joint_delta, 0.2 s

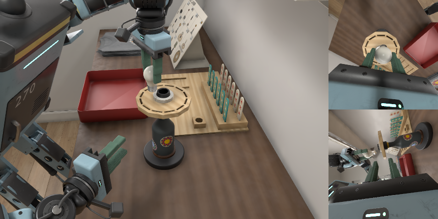R joints 76 77 -71 123 3 30 -26, 434 -175 229, 28 96 -1, 0 -1 -100, 30. L joints 138 13 -87 88 110 -98 -59, 470 9 327, -1 0 -100, -69 72 1, 44. Torso joints 398. Base. Camera 633 -608 695, -16 78 -61, 98 20 -1

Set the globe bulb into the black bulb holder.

L497501499503497503500496
